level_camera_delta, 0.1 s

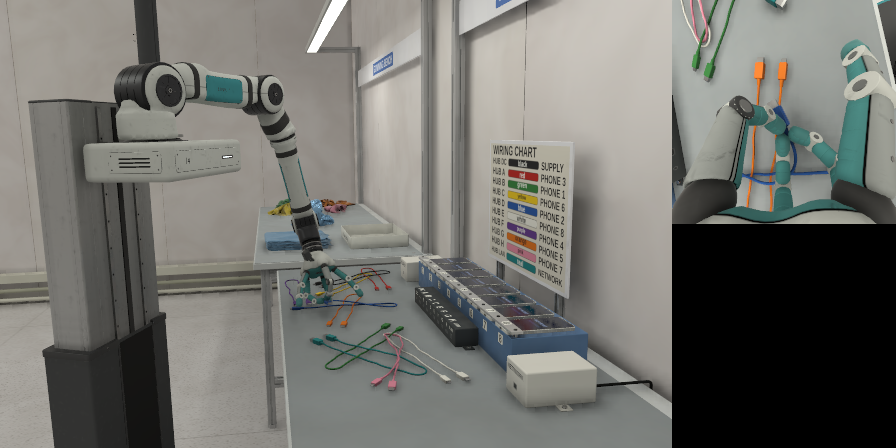R -39 475 1564, 24 83 -50, -36 56 75, 9, tips 0 -11 130, 93 -30 143, 9 10 131, -9 10 131, -93 -30 143. Base. Camera 1366, 0 16 99, 100 3 0

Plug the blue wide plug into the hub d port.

R521500493499476499498t500500500i500500500m498500499r502500499l499500499
